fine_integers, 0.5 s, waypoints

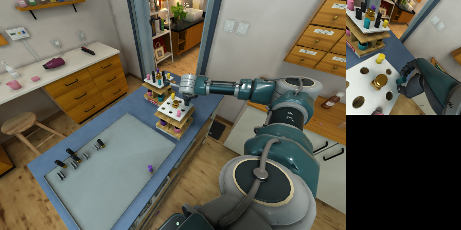R 517 -464 208, 2 -3 -100, 54 -84 4, 29, tips 15 25 124, 23 69 125, 6 70 125, -10 40 60, -21 39 55. Base. Head -39 48. Camera 157 -56 713, 50 -42 -76, -63 -78 2
51725,-46378,20805,29818,8694,131,2925,1473,2511,12408,2316,6851,12521,603,7020,12549,-1009,4045,6030,-2132,3889,5481,0,0,0,-6832,8367

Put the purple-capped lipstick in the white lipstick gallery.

51731,-46349,22015,29816,8692,123,3067,1478,2386,12412,2416,6951,12521,628,7023,12545,-1003,4069,6485,-2071,3888,5969,3,-7,-1,-6829,8369
